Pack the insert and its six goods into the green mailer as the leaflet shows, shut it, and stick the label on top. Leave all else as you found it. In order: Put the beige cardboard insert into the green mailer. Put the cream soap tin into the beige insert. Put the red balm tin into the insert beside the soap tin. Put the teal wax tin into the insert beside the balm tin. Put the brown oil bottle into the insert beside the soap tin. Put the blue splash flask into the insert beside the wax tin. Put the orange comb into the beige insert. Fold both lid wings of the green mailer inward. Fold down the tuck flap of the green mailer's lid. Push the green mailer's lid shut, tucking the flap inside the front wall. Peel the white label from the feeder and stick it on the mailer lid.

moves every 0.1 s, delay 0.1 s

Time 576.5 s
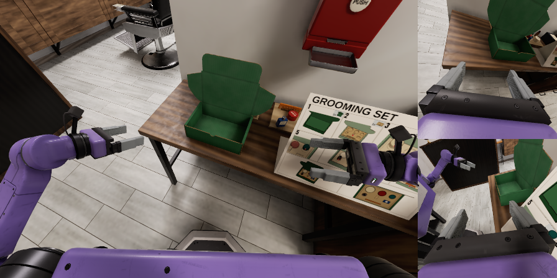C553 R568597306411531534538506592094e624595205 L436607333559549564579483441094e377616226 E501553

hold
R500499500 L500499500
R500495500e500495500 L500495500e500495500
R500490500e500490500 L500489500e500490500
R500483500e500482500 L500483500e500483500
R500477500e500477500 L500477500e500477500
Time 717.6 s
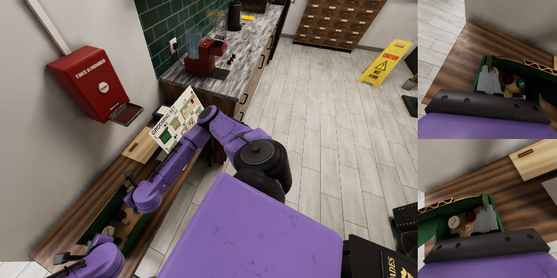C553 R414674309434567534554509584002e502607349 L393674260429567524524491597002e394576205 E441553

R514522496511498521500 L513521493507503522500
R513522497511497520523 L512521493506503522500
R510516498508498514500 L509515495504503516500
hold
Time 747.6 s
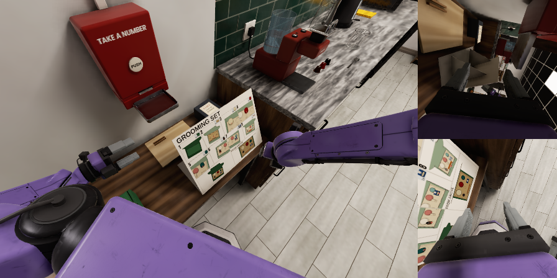C555 R558638323515591540594500466070e576520260 L432627325571517568513402512075e378557231 E520555

hold
hold
hold
hold
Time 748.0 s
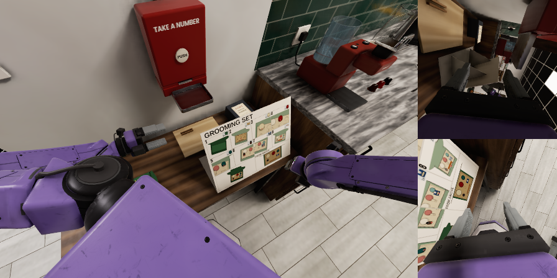C556 R579638306524591535583500444070e581520240 L456627339585517549515402508075e381557261 E535556

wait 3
Le501497506
Le502488514
Le504480524
Le506475531
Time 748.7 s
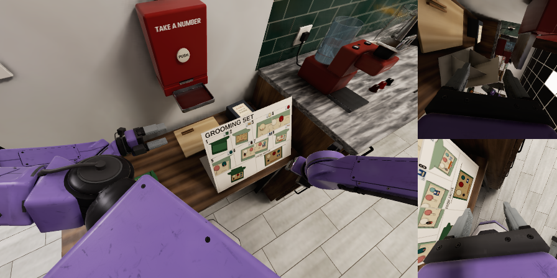C556 R579638305524591535582500443070e581520240 L457627339586517548515402508075e382556263 E535556

Le508474534
Le511474537
Le513476538
Le515477539
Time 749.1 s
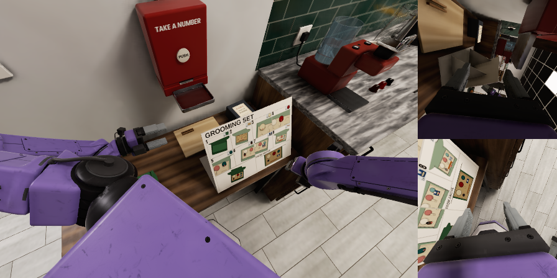C556 R579638305524591535582500443070e581520239 L457627339586518548515402508075e384548273 E535556

Le516479538
Le516483535
hold
hold
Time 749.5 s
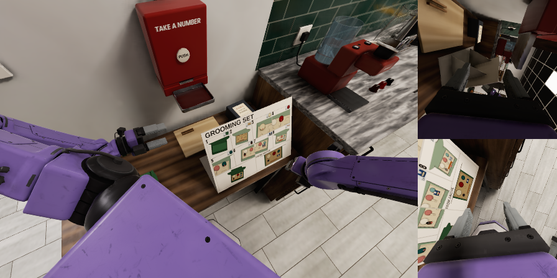C556 R579638305524591535582500443070e581520239 L457627339586518548515402508075e389540285 E535556

hold
hold
hold
hold
L514506510501500499460
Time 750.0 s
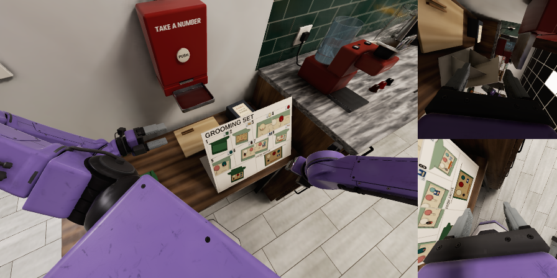C556 R579638305524591535582500443070e581520239 L457627339586517548515401508075e390539288 E535556

L528511521501500498460e492528520
L544517532502500496477e490545533
L551520538502499495500e492554538
L556522540503499495500e497560542
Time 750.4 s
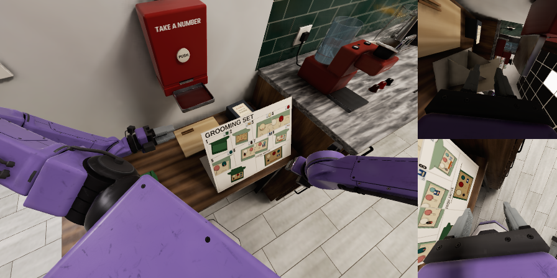C556 R579638305524591535582500443070e581520240 L466630346586514548512401507034e388546293 E535556

L558521540503499495500
L559521540503499495500
L560520539503499495500
L561519538503499494500
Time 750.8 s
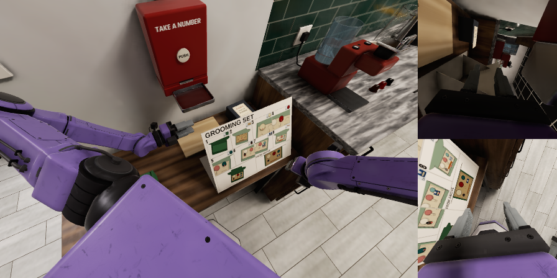C556 R579638305524591535582500443070e581520239 L483637359587507549506400503034e388565306 E535556

L562518537503499495500
L563517535502499496500
L565517533
L566515530e542546528
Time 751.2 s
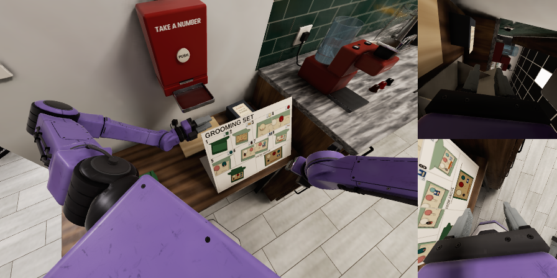C556 R579638305524591535582500443070e581520239 L503643370587501550500400500034e396584318 E535556

L567513527
L565510522
L558507516
L541503510
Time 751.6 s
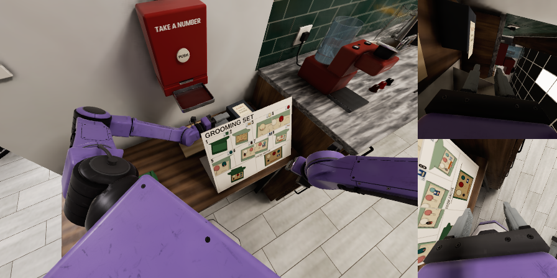C556 R579638305524591535582500443070e581520239 L523647378587500550500400500034e409597327 E535556

L523501505
hold
hold
hold
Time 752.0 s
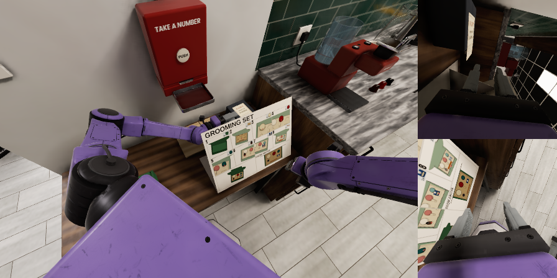C556 R579638305524591535582500443070e581520240 L531647380587500550500400500034e417602330 E535556

hold
hold
L505510502
L509521505
L514531507
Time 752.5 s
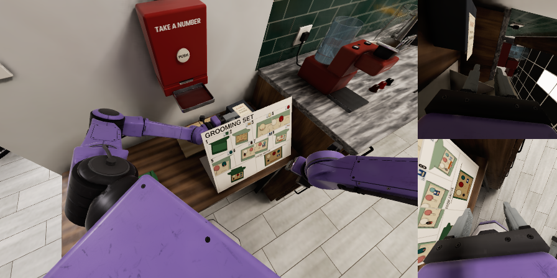C556 R579638305524591535582500443070e581520240 L532649381586500550500400500034e417602330 E535556

L515534509
L517532509
L517527509500499500500
L518518510
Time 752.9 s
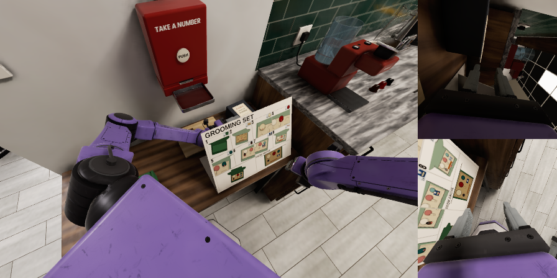C556 R579638305524591535582500443070e581520239 L536658383587500550500400500034e425608331 E535556

L519510511
L520504512
L519502511
L514500508
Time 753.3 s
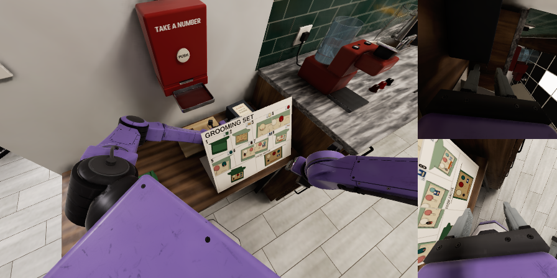C556 R579638305524591535582500443070e581520239 L543662387586500551500400500034e433612332 E535556

hold
hold
L500500500500500500466
L500500500
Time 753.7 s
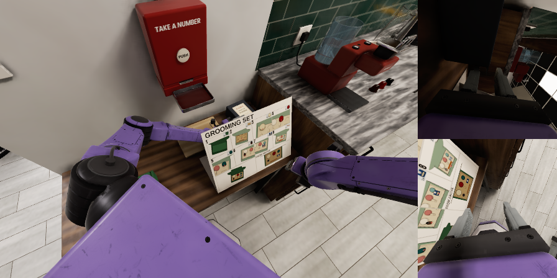C556 R579638305524591535582500443070e581520239 L545662389586500551500400500034e436613332 E535556

L500500501
hold
hold
hold
hold
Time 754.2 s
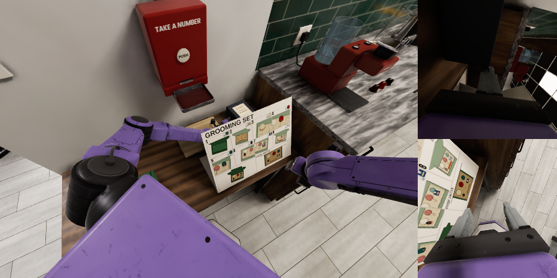C556 R579638305524591535582500443070e581520240 L545662389586500551500400500000e437613332 E535556

hold
R485508496500505504500 L499491500
R469516492499511508500 L498481499
R452520489499516512500 L495473497
R444517489499519514500 L491470493
R439509492499520515500 L484467491
